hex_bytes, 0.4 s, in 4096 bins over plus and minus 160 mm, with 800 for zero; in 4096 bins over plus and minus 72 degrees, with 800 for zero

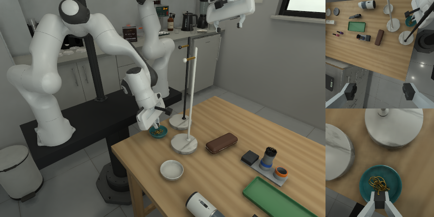R -33 554 720, 33 93 -15, -42 0 -91, 0. L 282 142 869, 0 90 -43, -73 30 62, 80. Camera 603, 0 54 84, 100 1 0

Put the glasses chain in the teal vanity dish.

7F07FE82B800800800FEE800800800800800800000
